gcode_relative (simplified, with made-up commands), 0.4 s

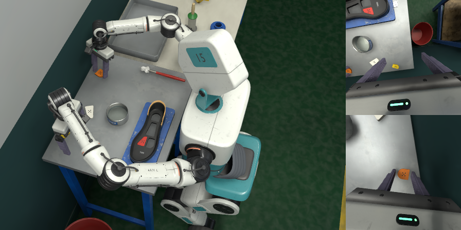R 627 -189 19, 6 16 -98, 94 -34 0, 55. L 520 239 191, 0 0 -100, 0 100 0, 128. Base. Camera -22 813 1530, 14 -50 -85, -95 -31 3

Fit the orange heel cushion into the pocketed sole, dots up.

T1 G91 G1 X0.0 Y0.0 Z-1.5 A0.0 B0.0 C0.0 S28.2
